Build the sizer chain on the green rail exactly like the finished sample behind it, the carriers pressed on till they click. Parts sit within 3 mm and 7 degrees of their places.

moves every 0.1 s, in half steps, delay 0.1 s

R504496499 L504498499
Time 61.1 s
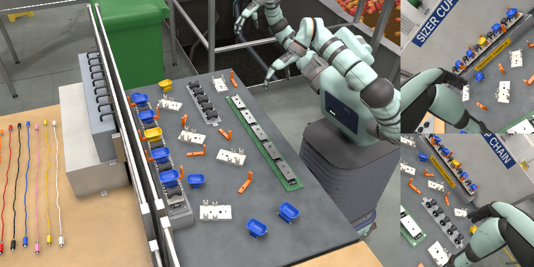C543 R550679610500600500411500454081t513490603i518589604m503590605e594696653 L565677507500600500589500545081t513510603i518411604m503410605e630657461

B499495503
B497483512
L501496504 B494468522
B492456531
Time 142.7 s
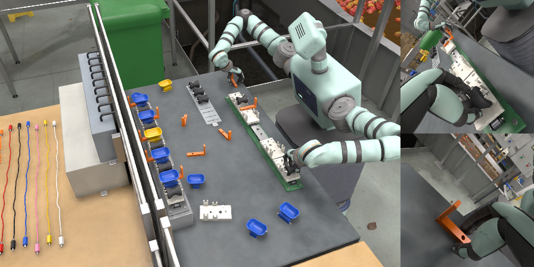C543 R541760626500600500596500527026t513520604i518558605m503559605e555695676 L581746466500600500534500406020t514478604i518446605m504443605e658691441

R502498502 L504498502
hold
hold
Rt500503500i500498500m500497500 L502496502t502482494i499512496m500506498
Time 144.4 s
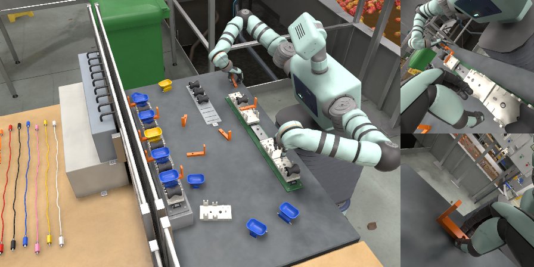C543 R541759626500600501596500526009t513528604i517550605m503550605e555695676 L567735482500600500504500400033t513484604i518438606m504438605e629701435

R502434482500476500500 L436508581500542502500
R501436466500458500500 L434510579500542500500
R497454458500446500500 L434512577500542500500
R497476454500442498500e455470441 L434510577502542502500
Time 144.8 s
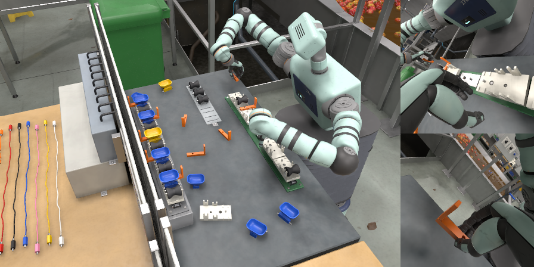C543 R540746621499600500588500548009t513528604i518549605m504550605e550691670 L552738499501600499472500404033t513484604i518438606m503438605e600707443

R499486454500440498500 L434510577502540502500
R501486454500440500500 L436510577500540502500
R501486454498440500500 L436510577500542502500
R499486456498440500500 L434510577500542504500
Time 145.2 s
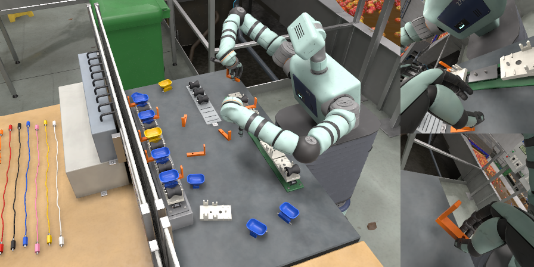C543 R540742609500600501552500585009t513528604i518549605m504550605e543684657 L535741518501600500440500420033t513484604i518438606m503438605e578706462

R499484456500442500500 L434510577500542504500
R499484454500442500500 L436510575502540502500
R499486454498440500500 L449508559502532502500
R499486454498440500500 L463504541500522504500
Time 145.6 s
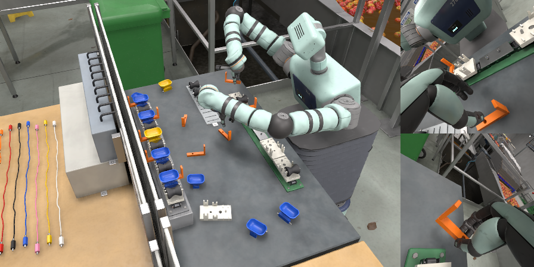C543 R539740599500600501509499600009t513528604i518549605m504550605e540677644 L521743534501600500419501441033t513484604i518438606m503438605e564702489

R499494452500442500500 L482500520500512504500
R499506454500444500500
R501522468498462500500
R502534484498482500500
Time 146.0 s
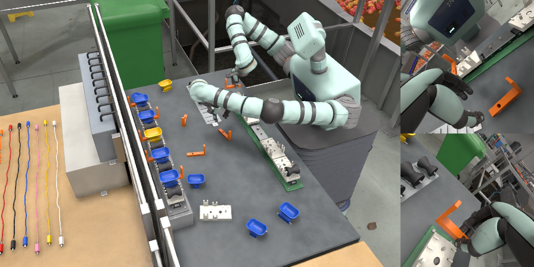C543 R538741591500600501472499596009t513528604i518549605m504550605e539675636 L519744537500600500416500446033t513484604i518438606m503438605e563702497

R502526496
hold
hold
hold
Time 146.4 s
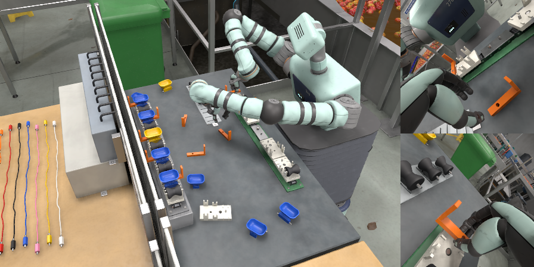C543 R538746590501600500468500595009t513528604i518549605m504550605e537677635 L518744537500600500416499445033t513484604i518438606m503438605e563702497

hold
hold
R500496498500498500500 L506498498
L508498498
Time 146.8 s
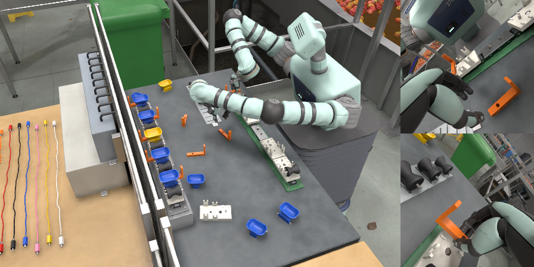C543 R538746590501600500468500595009t513528604i518549605m504550605e537677635 L518744537499600500416499445033t513484604i518438606m503438605e563702496

R502496498500500502500
L506498498
Rt502516494i499490496
hold
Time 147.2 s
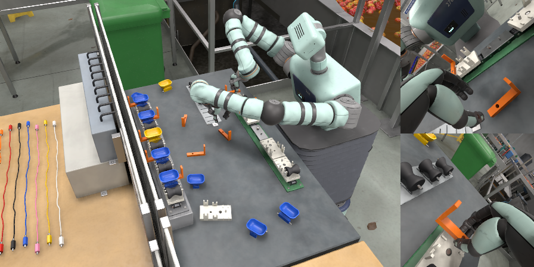C543 R538745590500600500468500595009t513528604i518550605m504550605e537677634 L519744537499600500416499445033t513484604i518438606m503438605e563702496

R504502500494502498500 L508504490t500499500i500501500
R504510502484502494500 L519516476t500494499i499504499m500502500
R502512504478502492500 L519540474500502498500t500498500i500503500
R502510502482502494500 L512570486t500497500i500503500m500501500
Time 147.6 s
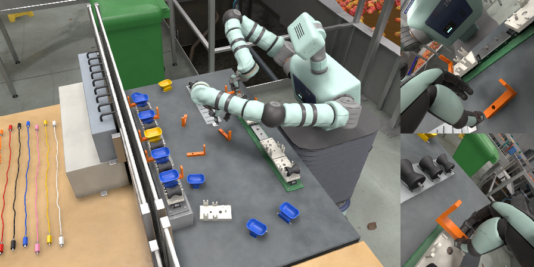C543 R538747590503600492469508595009t513528604i518550605m504550605e537680641 L521747534499600500416499445029t513481604i518440605m503439605e564705490

R502508502 L506570496t500491498i500506499m500503499
R502504500502500502500 L504542498t500499500i500502500m500501500
R504500498514500506500 L504516498i500498500m500501500
R506502494524500509500 Lt500504501
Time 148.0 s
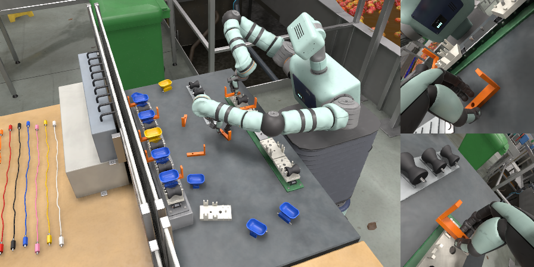C543 R538749590503600491469509595009t513528604i518550605m504550605e536681640 L521760533501600500416500446023t513478604i518443605m503441605e564711489

R504502494524500509500 Li500498500
hold
hold
hold
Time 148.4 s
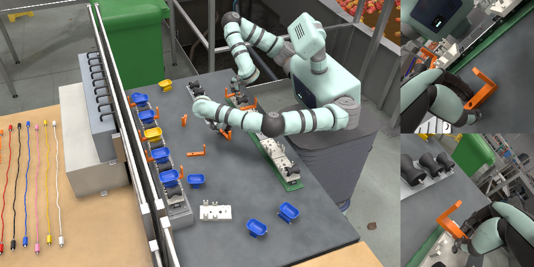C543 R538750590499600502469498595009t513528604i518550605m504550605e535679633 L521760532500600500416500446026t513480604i518441605m503441605e563711489

hold
hold
L502496500
hold
hold
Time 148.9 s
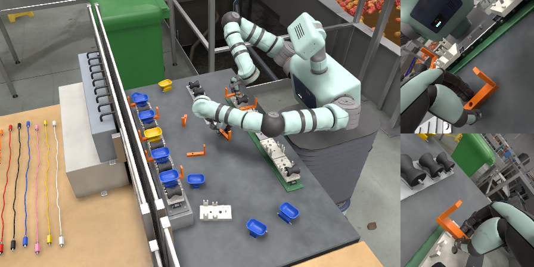C543 R538750590499600501469498595009t513528604i518550605m504550605e535679633 L521759533500600500416500446026t513480604i518441605m503441605e563711489

hold
Rt501508498i500495499m500497499 L506498500t500495500i500504500m500504500
R504496500t500499500i500499500m500499500
Ri500501500m500501500 Li500504500m500504500
Rt500499500i500502500m500502500 L504498500500498502500t500496500i500504500m500504500
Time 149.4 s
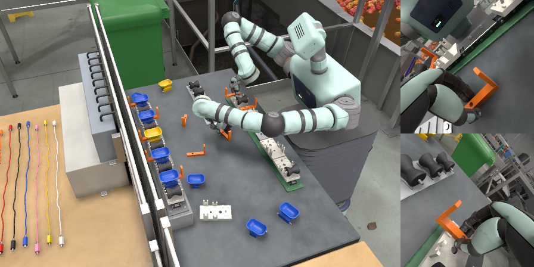C543 R538750590499600501469499595012t513526604i518551605m504551606e535679633 L521760533500600500416500446018t513475604i518445605m503445605e564711489

Rt500499500i500502500m500503500 Li500504500m500504500
R502492498t500498500i500503500m500503500 Lt500497500i500504500m500504500
R502470500t500492500i500508500m500509500 L504496500t500496500i500505500m500504500
R502446500500502500500t500489500i500511500m500511500 Lt500501500i500501500m500502500
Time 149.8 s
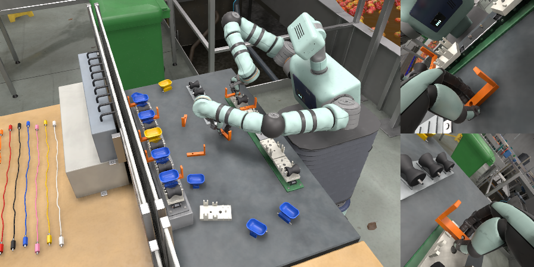C543 R538747590499600501469499595019t513523604i518555605m504555606e536677633 L521760533500600500416500445012t513473605i518449606m503449605e564711488

R496430502500514500500 Lt500494498i500503498
R488428502500526500500 Lt501487495i499507497m501503498
R480452504500542500500 Lt502482493i499510496m501504497
R474482507502554500500m499500500 L504494498m500505497
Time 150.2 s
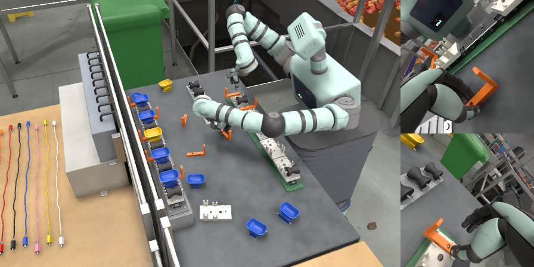C543 R536735590500600501483499599036t513515604i518563605m504564606e541671636 L521759533500600500416499445010t513472604i518450605m504449605e564711488

R470498507502558500500 L504472498t501485495i500511496
R470500507500560500500 L508446492500496500500
R472498509500560500500 L529434475500482500500
R472498507500558502500e490516502 L553436455500468498500
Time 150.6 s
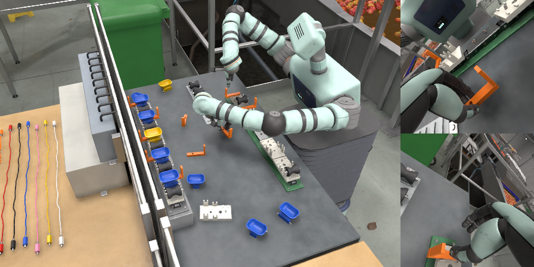C543 R528734593501600501533499594037t513515604i518564605m503564606e539675637 L524750530499600499420499440009t513471604i518450605m503449604e566706482

R474500505500558502500e490516502 L569454440502456498500
R472500505500560502500 L578472432502450498500
R470500507502560500500 L580482430500448498500
R470500507500558500500 L580484430500446498500
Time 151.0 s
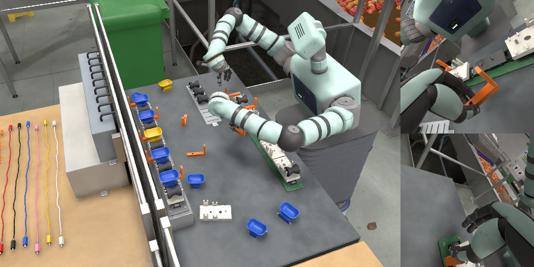C543 R522735594501600501568499573037t513515604i518564605m503564606e537679639 L537744518499600500441499419009t513471604i518450605m503449604e582708456

R472500509500558502500 L580480430502446498500
R472500509500560502500 L580476432502448498500
R472498509500560502500 L580476432500448498500
R472498509500558502500 L580476432500448498500
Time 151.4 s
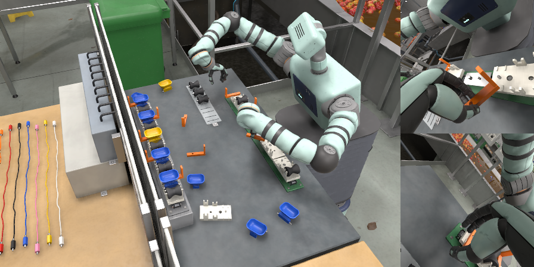C543 R515735595501600500593499536037t513515604i518564605m503564606e535685643 L554739503499600500478500402009t513471604i518450605m503449604e609707439

R470500509500558500500 L578476432500448498500
R470500509500558500500 L578482432500450498500
R472500509500560502500 L571506438500452498500
R472500509500560502500 L563530445500458498500
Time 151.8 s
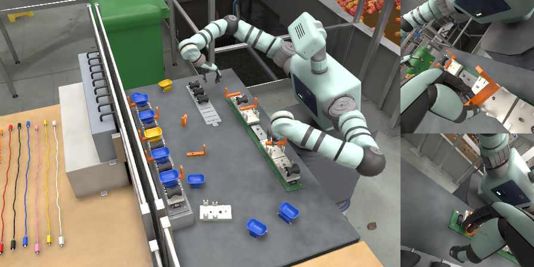C543 R508735597501600500600499491037t513515604i518564605m503564606e535692648 L570736488499600500517500401009t513471604i518450605m503449604e642698435

R470500509500560500500 L539542467500476498500
R470500509500560500500 L514544490500492498500
R468502509500558502500 L500528500
R470500507500558502500
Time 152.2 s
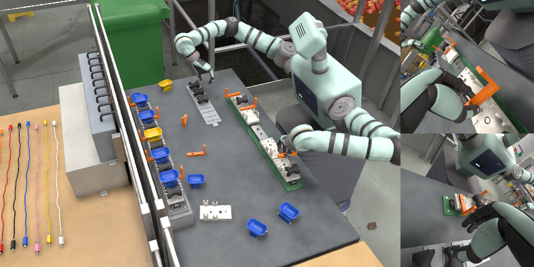C543 R500736599501600500582499443037t513515604i518564605m503564606e536696654 L577746482500600500532500405009t513471604i518450605m503449604e651695437

R472498509500560500500
R474500509500560500500
R472508509500560500500
R472516509500556500500 L502498500
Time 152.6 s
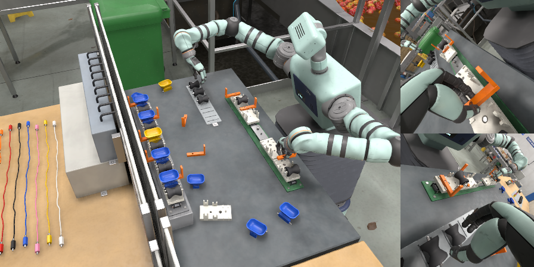C543 R493737601501600500549499413037t513515604i518564605m503564606e539698660 L577746482500600500532500405009t513471604i518450605m503449604e651695437

R484532506500538502500 Lt502484494
R496540502500516502500
R500526502500504500500
hold
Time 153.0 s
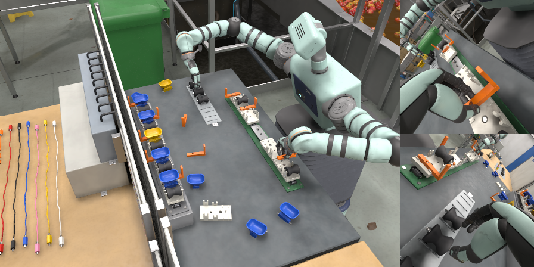C543 R490744602500600500533500405037t513515604i518564605m503564606e540701663 L577746482500600500532500405009t513471604i518450605m503449604e651695437

hold
R504496500
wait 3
L500498502
hold
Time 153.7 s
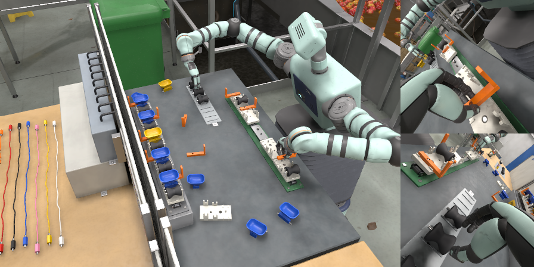C543 R490744602500600500533500405037t513515604i518564605m503564606e540701663 L577746482500600500532500405009t513471604i518450605m503449604e650695437

hold
hold
R520508508 L500500496508496498500
R532522513502500502500 L500502494514494494500
